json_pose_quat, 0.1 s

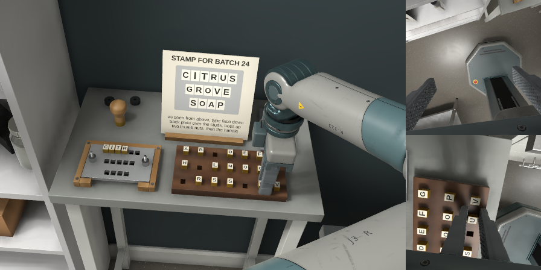R 554 -395 932, 0 0 -100, -99 -14 0, 19. L 331 160 1233, 0 0 -100, 0 -100 0, 128. Camera 6 -332 1611, 69 9 -72, 19 -98 6
{"right": {"position": [0.554, -0.395, 0.932], "rotation": [0.002, -0.754, 0.657, 0.001], "gripper": 0.019}, "left": {"position": [0.331, 0.160, 1.233], "rotation": [0.001, -1.000, 0.000, 0.001], "gripper": 0.128}}

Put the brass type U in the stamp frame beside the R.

{"right": {"position": [0.554, -0.395, 0.933], "rotation": [0.002, -0.754, 0.657, 0.000], "gripper": 0.008}, "left": {"rotation": [0.000, -1.000, -0.001, 0.001]}}
